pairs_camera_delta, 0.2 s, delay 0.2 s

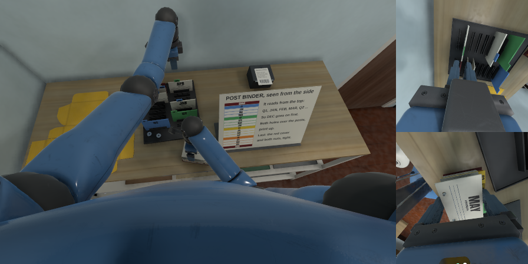R -20 77 820, 0 43 91, 17 -89 42, 89. L -112 -315 842, -1 36 93, 14 92 -36, 16. Base. Head 0 66. Camera 855, 0 -41 -91

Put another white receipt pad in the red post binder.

R: position x=+0 y=+9 z=+20 rotation rx=+1.0 ry=+0.0 rz=+0.0 grip=+5 | L: position x=+0 y=+0 z=+1 rotation rx=-0.1 ry=+0.0 rz=+0.0
